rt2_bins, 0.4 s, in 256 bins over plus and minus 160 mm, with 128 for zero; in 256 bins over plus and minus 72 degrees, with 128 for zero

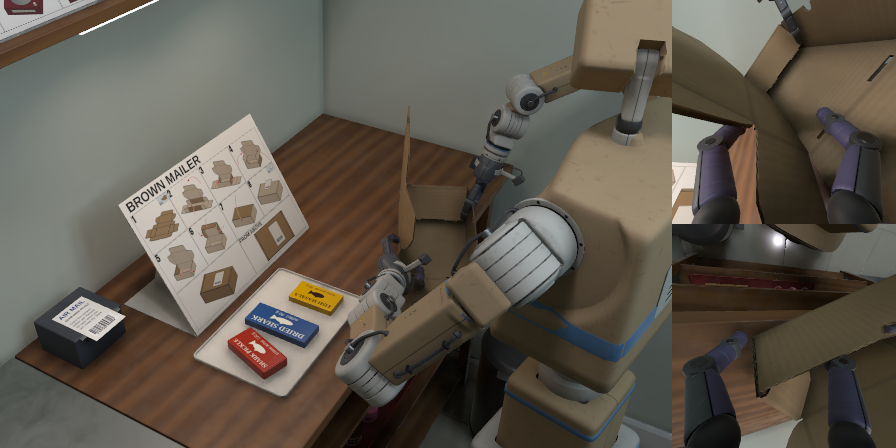R 425 -275 33, 14 34 -93, -29 91 29, 55, tips 0 -52 146, 0 20 146. L 422 -37 47, 41 -88 -26, -71 -12 -70, 67, tips 0 47 147, 0 -37 146. Base. Camera -327 1030 1058, 54 -61 -58, -75 -67 0

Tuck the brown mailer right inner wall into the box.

0 137 127 142 127 127 128 147 128 128 128 128 128 128 128 128 128 128 128 128 83 128 128 128 128 128 128 128 128 128
